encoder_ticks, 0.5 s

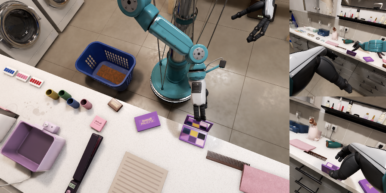R joints 20 15 -50 64 140 50 -58, 524 -189 123, 48 14 -87, 70 -66 28, 43, tips 15 18 124, 21 76 125, 4 76 125. L joints -10 42 -39 114 32 -20 57, 290 86 217, -5 -77 -64, -100 3 4, 96, tips 15 12 123, 21 -106 124, 4 -106 125. Torso joints 615. Camera 631 -416 761, -38 6 -92, 37 93 -10
2278,2214,1483,2771,3639,2620,1389,43,15,18,124,21,76,125,4,76,125,1935,2531,1603,3341,2411,1821,2695,96,15,12,123,21,-106,124,4,-106,125,615

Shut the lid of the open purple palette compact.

2270,2254,1488,2892,3700,2682,1314,43,15,17,124,21,76,124,4,77,125,1919,2521,1628,3354,2433,1804,2663,96,15,12,123,21,-106,124,4,-106,125,582
